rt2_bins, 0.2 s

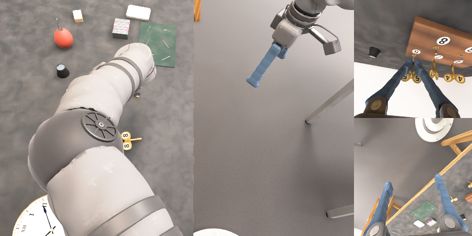R 563 -162 190, 0 0 -100, -41 91 0, 124. L 697 341 57, 24 66 -71, -95 32 -2, 6. Camera 275 297 702, 39 -29 -87, -40 -91 13

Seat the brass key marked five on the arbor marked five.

0 128 128 128 128 128 128 0 129 128 128 128 128 128 255
